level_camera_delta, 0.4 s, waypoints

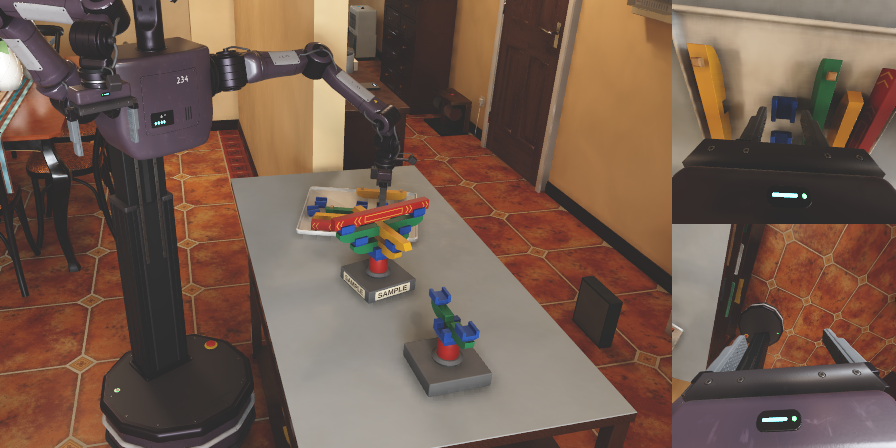R -455 481 1261, 0 100 0, -73 0 -68, 110. L 178 926 1961, 0 100 0, -10 0 -99, 49. Base. Camera 977, 1 46 89, 100 -2 0

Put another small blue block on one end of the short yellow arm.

R501500500500500500500 L499520498500500500460 B500500500
